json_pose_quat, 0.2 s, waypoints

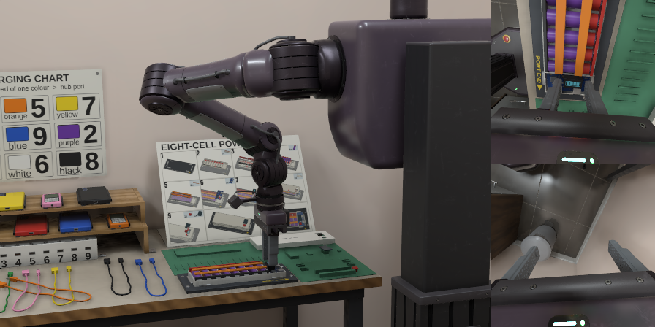R 559 -332 174, 0 0 -100, 90 43 0, 110. L 353 189 41, 0 0 -100, 100 0 0, 36. Base. Camera -1245 680 576, 95 -26 -18, -27 -96 -1
{"right": {"position": [0.559, -0.332, 0.174], "rotation": [0.000, -0.532, -0.847, -0.002], "gripper": 0.110}, "left": {"position": [0.353, 0.189, 0.041], "rotation": [0.000, -0.708, -0.706, 0.000], "gripper": 0.036}, "base": [0.000, 0.000, 0.000]}

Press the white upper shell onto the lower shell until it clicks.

{"left": {"position": [0.370, 0.179, 0.061], "rotation": [0.001, -0.708, -0.706, 0.000], "gripper": 0.076}}
